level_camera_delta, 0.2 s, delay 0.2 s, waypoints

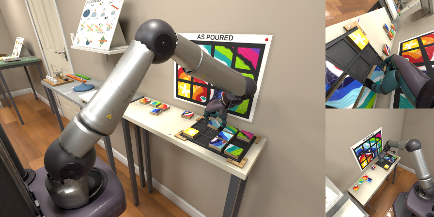R 226 408 666, 24 94 23, -74 3 67, 37, tips 15 11 124, 15 83 125, 7 44 72, -10 41 62, -22 39 58. Base. Camera 437, -1 45 89, 100 2 0

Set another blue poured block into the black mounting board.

R508496493492500490501t500500500i500501500m500500501r500500503l500500501 B500499500
